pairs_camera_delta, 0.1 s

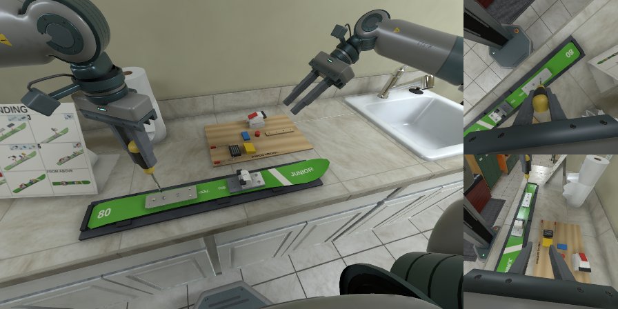R 195 -159 561, -65 63 44, -23 -70 67, 44. L -211 11 413, -1 68 73, -95 -24 21, 29. Base. Head -14 46. Camera 523, 0 -69 -72

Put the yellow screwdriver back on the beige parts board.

R: position x=+0 y=+0 z=+0 | L: position x=+14 y=-13 z=+1 rotation rx=+0.0 ry=-23.7 rz=-16.0 grip=-29 | base forward=+0 left=+0 turn_left=+0.0 | head pan=+0.1 tilt=-0.2
